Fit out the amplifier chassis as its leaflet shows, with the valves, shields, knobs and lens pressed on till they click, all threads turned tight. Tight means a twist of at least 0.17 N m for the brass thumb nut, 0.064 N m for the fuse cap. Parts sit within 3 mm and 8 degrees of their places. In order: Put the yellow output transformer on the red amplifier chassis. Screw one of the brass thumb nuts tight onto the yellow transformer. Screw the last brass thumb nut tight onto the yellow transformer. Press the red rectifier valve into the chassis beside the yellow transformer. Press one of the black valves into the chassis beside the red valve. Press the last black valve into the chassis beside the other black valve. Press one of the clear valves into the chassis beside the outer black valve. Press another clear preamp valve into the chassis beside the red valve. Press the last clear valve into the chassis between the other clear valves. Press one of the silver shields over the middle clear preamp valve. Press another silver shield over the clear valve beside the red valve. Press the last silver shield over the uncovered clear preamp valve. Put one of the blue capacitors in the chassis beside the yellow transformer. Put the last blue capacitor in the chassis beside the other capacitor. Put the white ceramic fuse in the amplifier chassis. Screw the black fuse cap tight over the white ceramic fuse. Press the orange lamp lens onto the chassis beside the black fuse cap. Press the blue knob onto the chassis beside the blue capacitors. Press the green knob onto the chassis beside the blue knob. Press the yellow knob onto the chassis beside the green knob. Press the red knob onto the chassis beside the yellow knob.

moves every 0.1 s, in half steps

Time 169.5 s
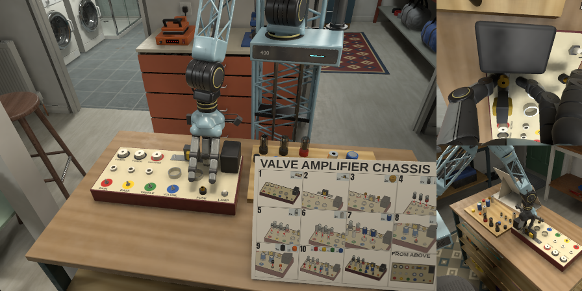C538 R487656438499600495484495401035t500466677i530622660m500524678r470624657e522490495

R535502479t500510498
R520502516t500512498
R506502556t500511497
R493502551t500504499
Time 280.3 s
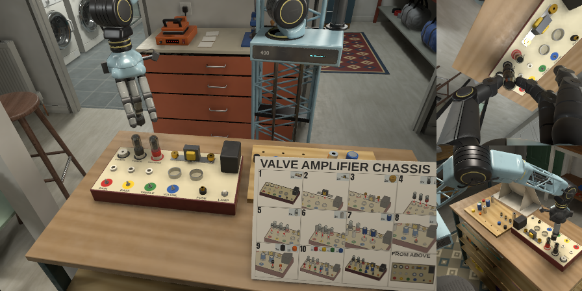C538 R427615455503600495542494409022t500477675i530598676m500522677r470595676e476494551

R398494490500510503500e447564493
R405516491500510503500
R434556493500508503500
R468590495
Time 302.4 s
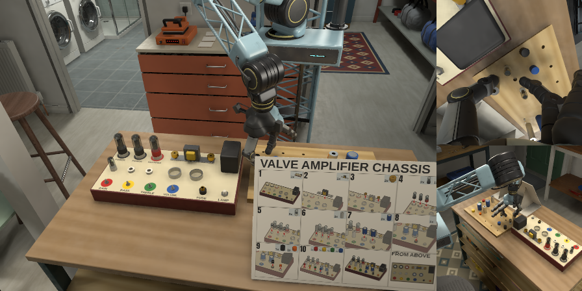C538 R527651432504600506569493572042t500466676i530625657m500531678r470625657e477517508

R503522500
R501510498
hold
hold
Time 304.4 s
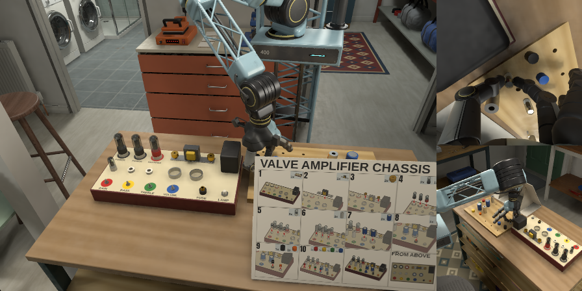C538 R526662433505600505569493572013t500480675i530617663m500517677r470618662e475524504

Ri500492506r500492506
Ri500492505m500456474r500492506
R502502497i500492505r500492505
R502490497i500492505r500492505
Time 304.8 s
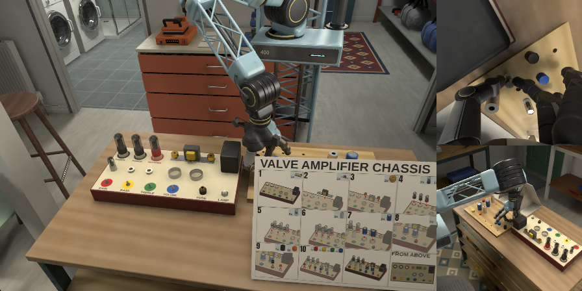C538 R526662432505600505569493572013t500481675i530608669m500517677r470608669e475524504

R501474498i500492504r500492505
R501452498i500492504r500492505
R503434500i500493504r500493504e487464551
R503416500e488456560
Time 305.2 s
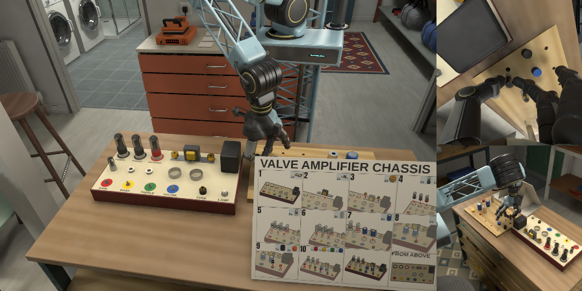C538 R526650432505600505569493572013t500481675i530599674m500517677r470599675e476518508

R498404499500500500500i500495503e492450565
R490398497500504500500e494448569
R474404497500510500500e489456571
R441432497501520498500
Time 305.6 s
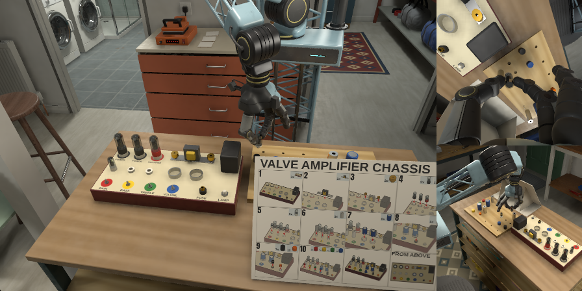C538 R522629432505600504572494569013t500481675i530595676m500517677r470598675e478507518

R414462495501530498500
R395492493501536498500
R393512494502536501500e463516550
R393524496502536501500e462526541
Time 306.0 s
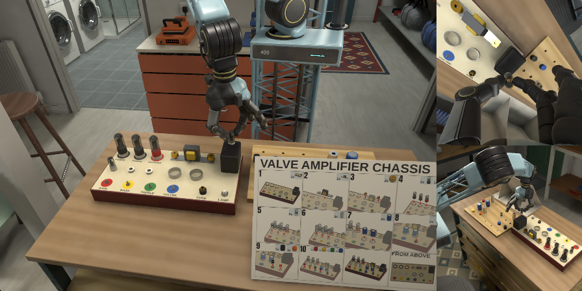C538 R500628432507600503587493549013t500481675i530595676m500517677r470598675e474506527

R394528495500536503500e463528537
R394528495500536503500
R397528495499536502500
R396530496499536502500
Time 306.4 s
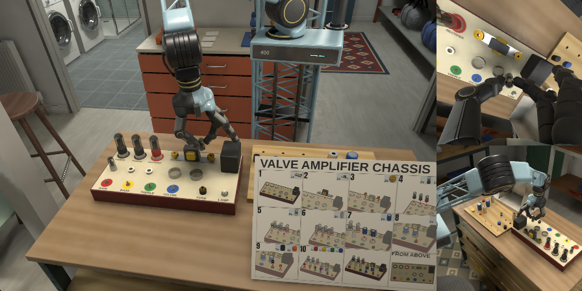C538 R477633431507600502597493524013t500481675i530595676m500517677r470598675e469511530

R396528496499534502500
R397528495500534503500e465544518
R397528495500536503500e465548515
R396530496500536500500
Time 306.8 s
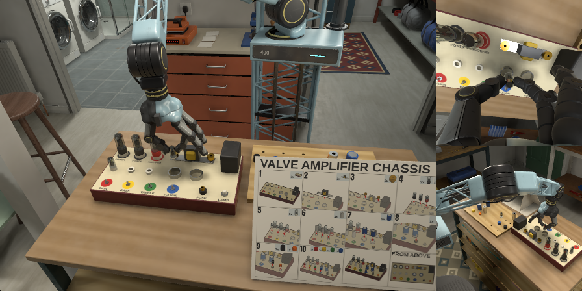C538 R455639430507600500600493498013t500481675i530595676m500517677r470598675e464517532

R398528496499534502500
R410528494500530503500
R427526495500526503500
R458526498
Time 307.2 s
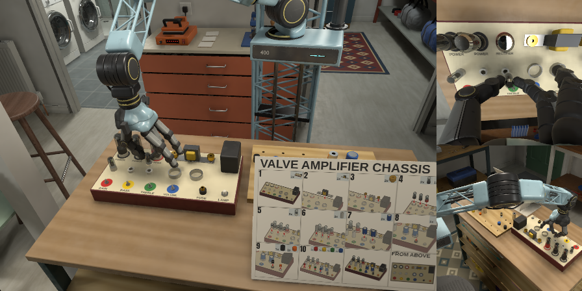C538 R436644430507600499597493477013t500481675i530595676m500517677r470598675e461524530

R488524498499504502500
R504518498
R504512498
R503506500
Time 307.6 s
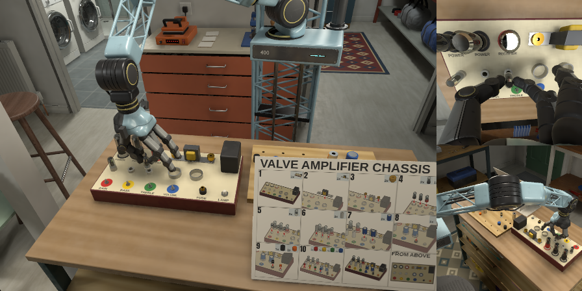C538 R436647430507600499597493477013t500481675i530595676m500517677r470598675e460526530

R503504500
hold
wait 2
R503504500
R504508498
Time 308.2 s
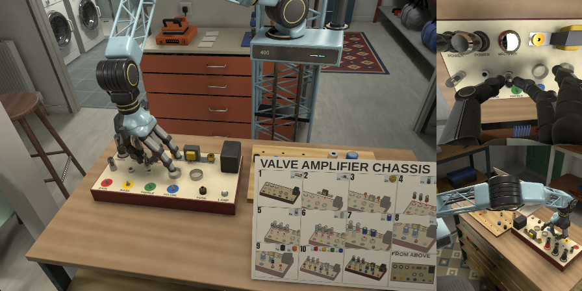C538 R436648430507600498597493477013t500481675i530595676m500517677r470598675e460526530

R506512499
R503514500
R503512500
R503512500
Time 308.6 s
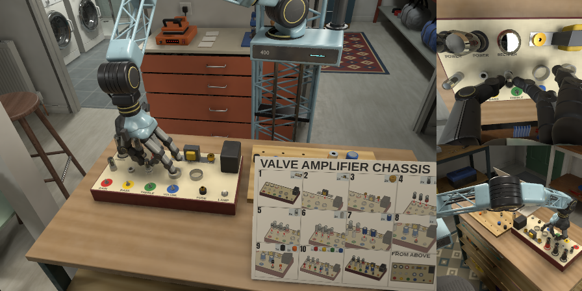C538 R436650430507600498597493477013t500481674i530595676m500517677r470598675e460527529

R503516500e483528512
R503520500
R501522498
R503524500
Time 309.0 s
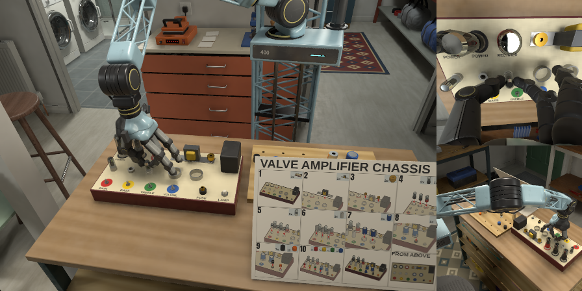C538 R436651430507600498597493477013t500481674i530595676m500517676r470598675e459529529

R503522500
R503526500
R504530498
R504534498
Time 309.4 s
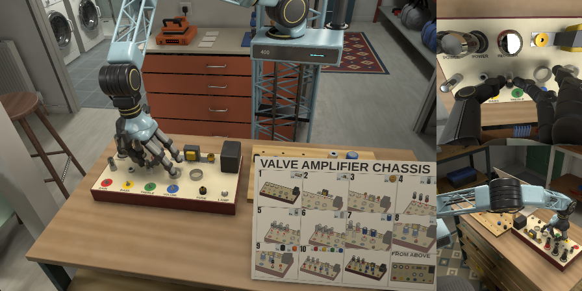C538 R436651430506600498597493477013t500481674i530595676m500517676r470598675e459529529

R504538498
R501504498
R502504497
hold
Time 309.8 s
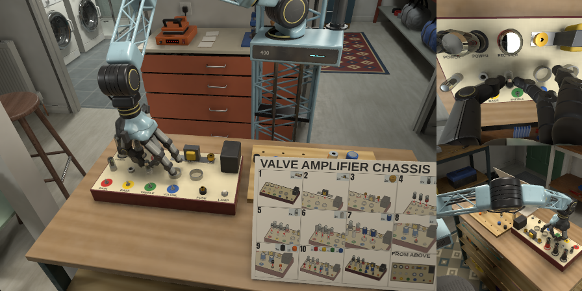C538 R436651430507600498597493477013t500481674i530595676m500517676r470598675e459529529

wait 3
R504508498
hold
hold
R503506500t500515494m500476490
R503504500t500499500m500499500
R503502500m500500501
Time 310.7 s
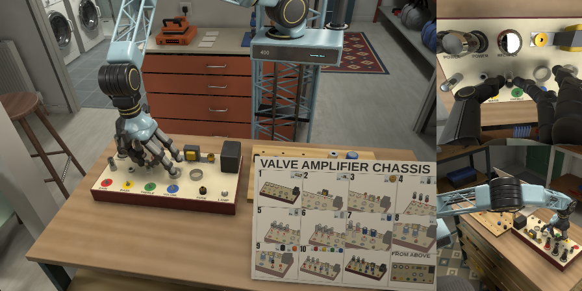C538 R436651430507600498597493477016t500479675i530595676m500519677r470598675e460528529

Rm500500499
R504502498t500500499m500500499
R504498498m500500499
R501484498t500496500i500502499m500504500r500502499
R504464498t500490501i500515492m500510501r500514492
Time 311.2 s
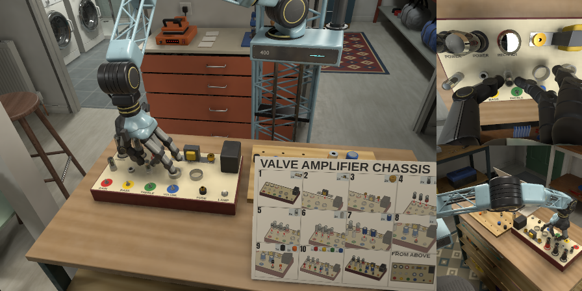C538 R436649430507600498597493477022t500476674i530596676m500522677r470599675e460528529

R517440498500504500500t500487501i500517491m500511501r500520487
R536426500500506500500t500491501i500516490r500519487e508464525
R567440500500508500500i500516489r500512491e513460523
R597464501500512500500i500513490r500507494e517458514
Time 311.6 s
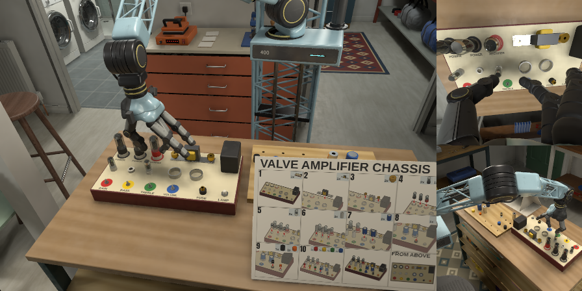C538 R446635430507600498596493472041t500467675i530619662m500531678r470621660e464518532

R614486499501514498500r500504496e522462505
R617496498501516498500i500503497r500503497e524466499
R615504500501516498500i500504496r500505496e524470496
R615504500500514500500r500503497e522472495
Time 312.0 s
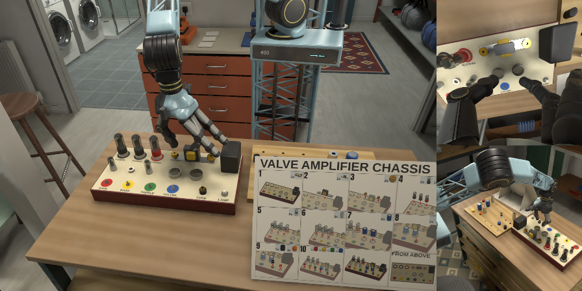C538 R470635430506600497592493461042t500466675i530621660m500531678r470623659e472507530

R617504498500514500500i500505496r500503497
R617502498501514498500i500503497
R617502498501514498500i500503497
R615504500501516498500i500501499e528476487
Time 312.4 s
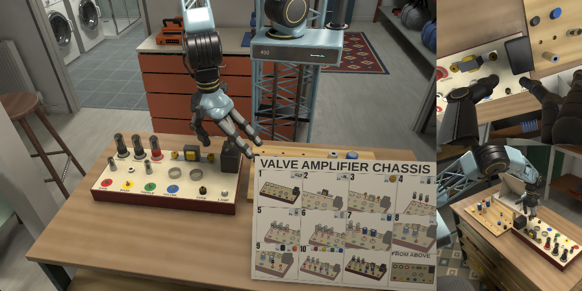C538 R494635429506600497587493451042t500466675i530624657m500531678r470624657e482499524

R615504500500516500500e528478487
R615504500500514500500
R617502498501514498500
R617504498500514497500
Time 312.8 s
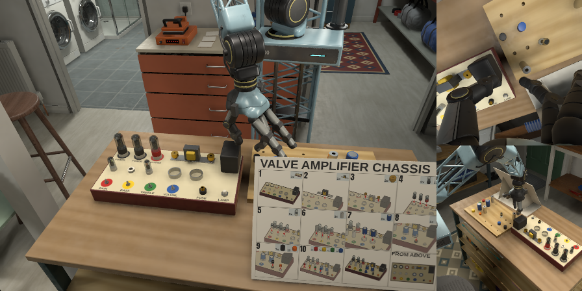C538 R519635429505600496581493442042t500466675i530625657m500531678r470624657e493492516

R615508500498514499500
R614516501500514500500e540486476
R612530500500514500500e535498466
R602546497501514498500e532508459
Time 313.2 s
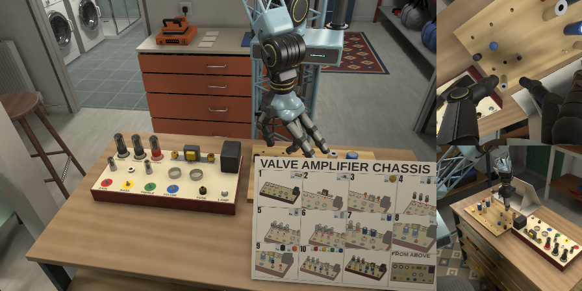C538 R542639429505600495574493433042t500466675i530625657m500531678r470625657e506489506

R575562499501510498500e521518458
R547570499500506500500e507528462
R521562499
R508542499
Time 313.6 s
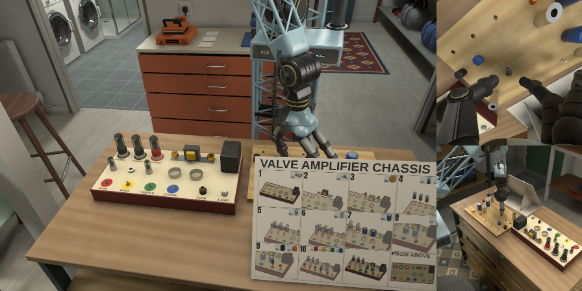C538 R551652429505600496571493430042t500466675i530625657m500531678r470625657e513494495

R503522500
R501510498
hold
hold
hold
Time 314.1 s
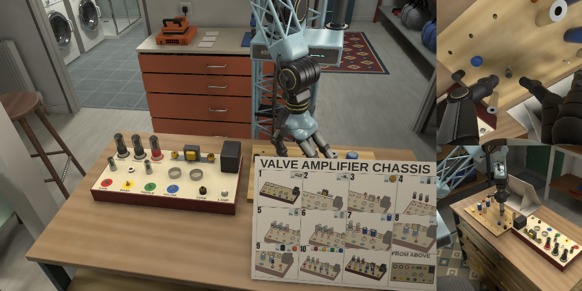C538 R551653429505600495572493431042t500466675i530625657m500531678r470625657e513496493

R503516500t500503500m500497500
R504528501t500506500m500494500
R504538501t500509500m500491500
R503538500497498500500t500511500m500490500
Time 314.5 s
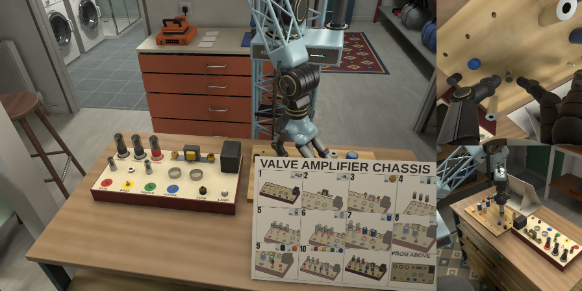C538 R551659429505600495572493431028t500473675i530625657m500524678r470625657e514498490

R501532498t500511500m500489500
R501524498500500500500t500502500i500499501m500496499
Rt500512496i500495504m500481493r500495504
Rt500522490i500493506m500465482r500493506
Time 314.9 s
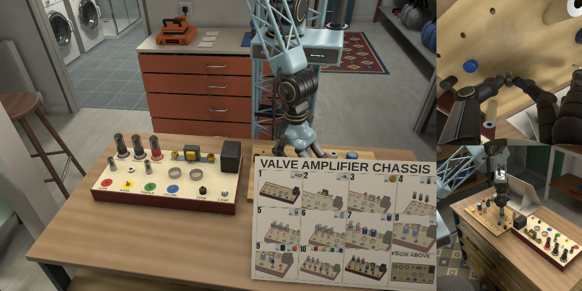C538 R551662429505600495572492431015t500479675i530622659m500517677r470622659e514500488

R502506501t500530485i500492506m500456474r500492506
Ri500492506r500492506
Rt500530485i500492506m500457474r500492506
R501502498i500492505r500492505
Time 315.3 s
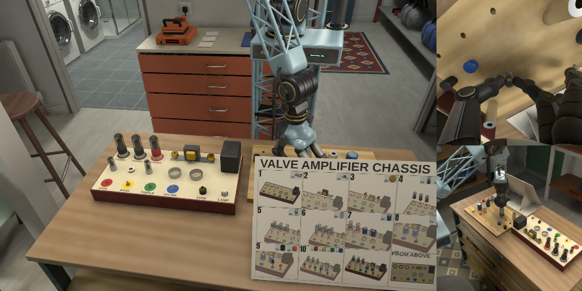C538 R551662429505600495572492431013t500480675i530612667m500517677r470612667e515500488

R501490498i500492505r500492505
R501474498i500492505r500492505
R497454500i500492505r500492505
R490438500i500492505r500492504
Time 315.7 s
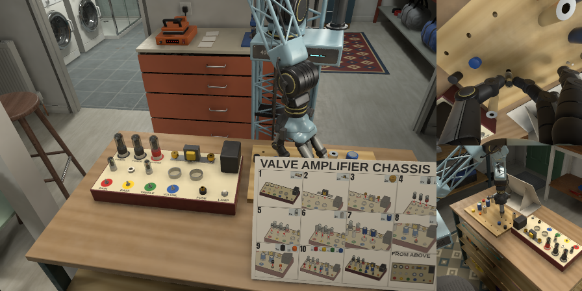C538 R550655429505600494572492431013t500480675i530602673m500517677r470602673e514497491

R473426499i500493504r500492504e450464575
R453420498e441466586
R432428499e437472588
R419438499e437480585
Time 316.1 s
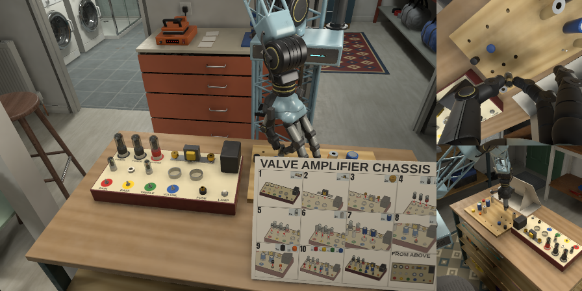C538 R539638430505600494572492431013t500480675i530597676m500517677r470596676e508489505

R409454499e435490578
R400464500e435498571
R396476502e438506565
R396482499e437514560
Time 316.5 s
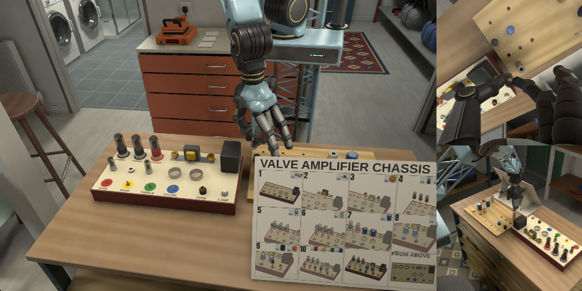C538 R517631430505600494572492431013t500480675i530597676m500517677r470596676e498487517

R395490500e439520554
R393492499e440522549
R395496500e443526546
R395498500e444528542
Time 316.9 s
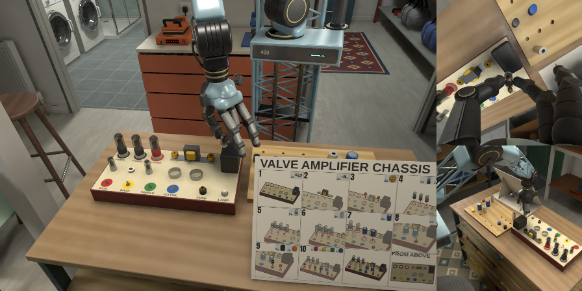C538 R495629430506600495572492431013t500480675i530597676m500517677r470596676e489491525

R395498500e446532539
R395498500e447534537
R395498500e447538534
R393496499e449538531
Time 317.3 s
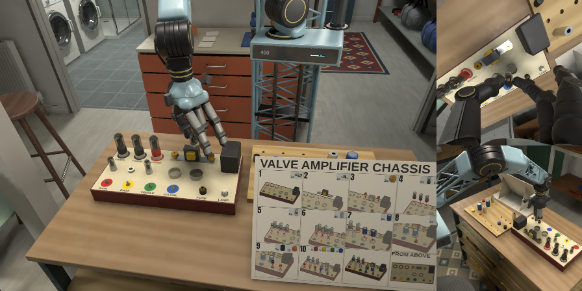C538 R472627431506600495572492431013t500480675i530597676m500517677r470596676e480497531

R395498500e450542527
R395498500e453544524
R396502499e452548518
R395506500e453554514
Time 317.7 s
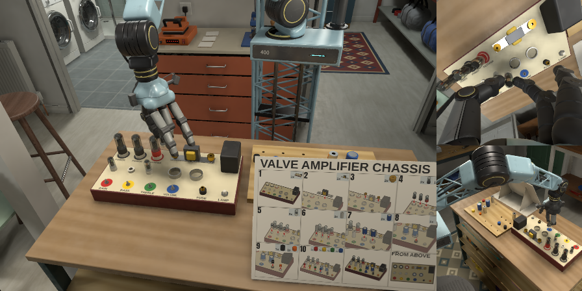C538 R449627431506600495572492431013t500480675i530597676m500517677r470596676e473504534

R396516502e453560508
R399526501502500501500e453568504
R408544500e453574498
R419560499500500503500e455578492
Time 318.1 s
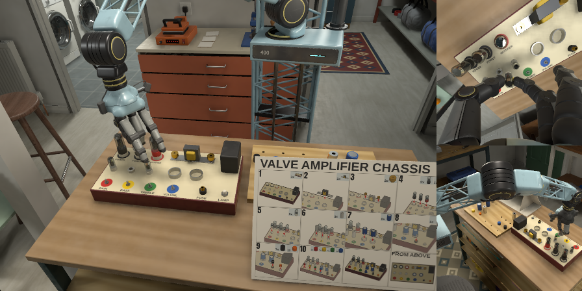C538 R428633432506600495572492431013t500480675i530597676m500517677r470596676e465515533

R444570499e459574493
R469572501
R488556498
R497534498
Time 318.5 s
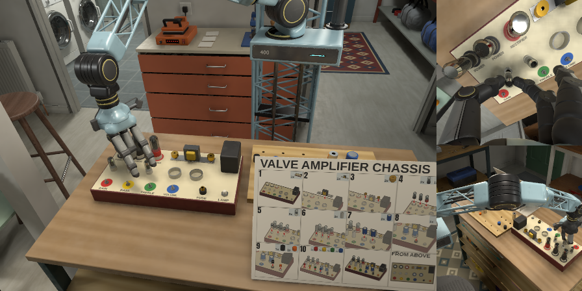C538 R421646432506600495572493431013t500480675i530597676m500517677r470596676e460525531

R504518498
R506512499
hold
hold
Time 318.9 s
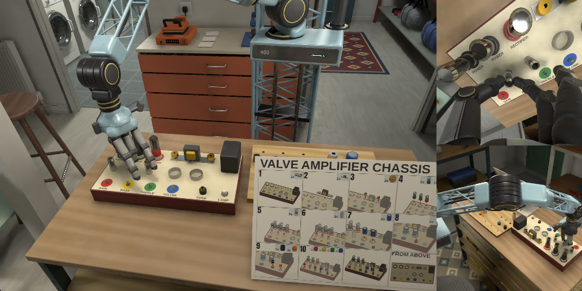C538 R421648432505600495572493431013t500480675i530597676m500517677r470596676e460526530

hold
hold
R501502498
hold
R503502500
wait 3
R503504500
R503506500
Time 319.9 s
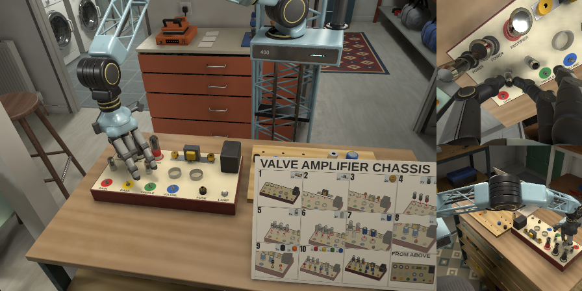C538 R421648432505600495572493431013t500480675i530597676m500517677r470596676e460526530

R503510500
R503510500
R503512500
R503512500
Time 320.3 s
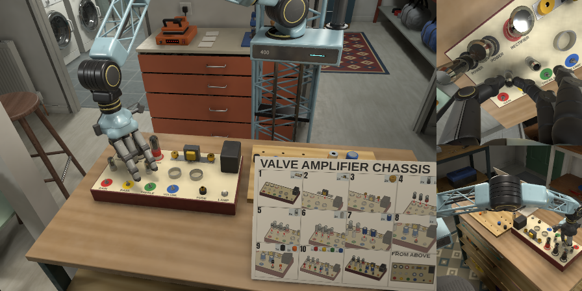C538 R421650432505600495572493431013t500480675i530597676m500517677r470596676e460527530

R503516500
R503518500
R503520500
R503522500
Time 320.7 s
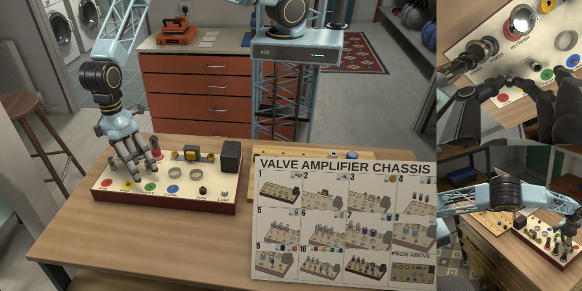C538 R421651432505600495572493431013t500481674i530597676m500517677r470596676e460528529

R503524500
R503526500
R503530500
R503534500
